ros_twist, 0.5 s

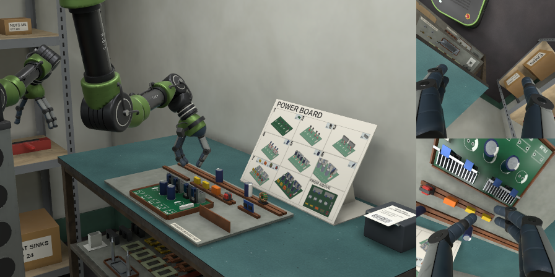R 510 -156 108, 0 2 -100, -34 94 2, 30, tips 0 -24 145, 12 22 146, -12 23 147. L 324 412 175, 0 0 -100, -35 94 0, 126, tips 0 75 145, 12 -74 147, -12 -74 147. Base. Camera -685 -1256 654, 73 63 -28, 65 -76 0

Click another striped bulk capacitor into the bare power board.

right_twist: {linear: {x: 0.146, y: -0.039, z: -0.031}, angular: {x: -0.03, y: 0.01, z: -0.04}}
right_gripper: {position: 0.030}
right_thumb: {thumb_x: 0.000, thumb_y: 0.000, thumb_z: 0.000}
right_index: {index_x: 0.000, index_y: 0.000, index_z: 0.000}
right_middle: {middle_x: 0.000, middle_y: 0.000, middle_z: 0.000}
left_twist: {linear: {x: 0.000, y: 0.000, z: 0.000}, angular: {x: 0.00, y: 0.00, z: 0.00}}
left_gripper: {position: 0.126}
left_thumb: {thumb_x: 0.000, thumb_y: 0.000, thumb_z: 0.000}
left_index: {index_x: 0.000, index_y: 0.000, index_z: 0.000}
left_middle: {middle_x: 0.000, middle_y: 0.000, middle_z: 0.000}
cmd_vel: {linear: {x: 0.000, y: 0.000}, angular: {z: 0.000}}
